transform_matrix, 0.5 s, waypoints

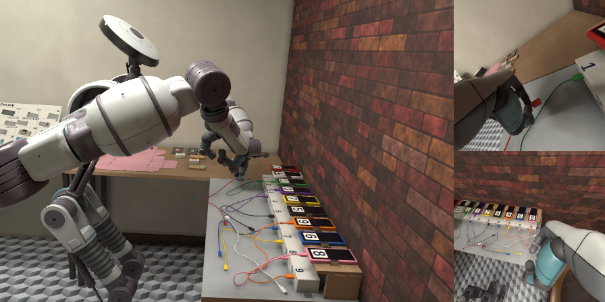R 450 -490 418, -35 49 -80, 90 -6 -43, 9, tips 24 37 133, 26 79 135, 8 54 93. L 574 343 53, -9 4 -99, 34 -94 -7, 0, tips 24 -49 134, 28 -66 136, 9 -55 79. Base. Camera 435 -1366 707, 4 96 -28, 100 -2 6
right matrix: 0.256 0.902 -0.348 0.450 0.869 -0.058 0.491 -0.490 0.423 -0.428 -0.799 0.418; gripper: 0.009; thumb: 0.024 0.037 0.133; index: 0.026 0.079 0.135; middle: 0.008 0.054 0.093
left matrix: 0.936 0.340 -0.094 0.574 0.344 -0.938 0.038 0.343 -0.075 -0.068 -0.995 0.053; gripper: 0.000; thumb: 0.024 -0.049 0.134; index: 0.028 -0.066 0.136; middle: 0.009 -0.055 0.079
base: 0.000 0.000 0.000

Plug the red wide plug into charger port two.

right matrix: 0.257 0.902 -0.347 0.449 0.869 -0.058 0.492 -0.490 0.424 -0.428 -0.798 0.418; index: 0.026 0.080 0.135; middle: 0.008 0.054 0.092
left matrix: 0.989 0.110 -0.103 0.632 0.115 -0.993 0.034 0.314 -0.098 -0.046 -0.994 0.035; thumb: 0.028 -0.073 0.119; index: 0.033 -0.044 0.120
